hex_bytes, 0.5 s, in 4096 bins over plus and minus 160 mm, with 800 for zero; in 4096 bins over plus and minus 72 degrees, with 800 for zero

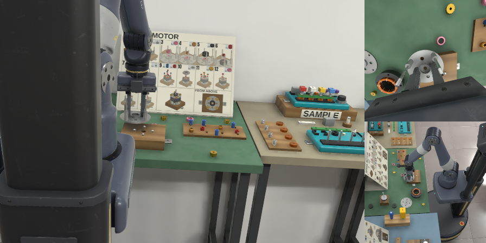R -113 418 1052, -1 100 0, 99 1 13, 30. Base. Camera 491, 3 38 92, 100 -7 0

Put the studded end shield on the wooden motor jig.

60990C88880B8018A5FFF800800800
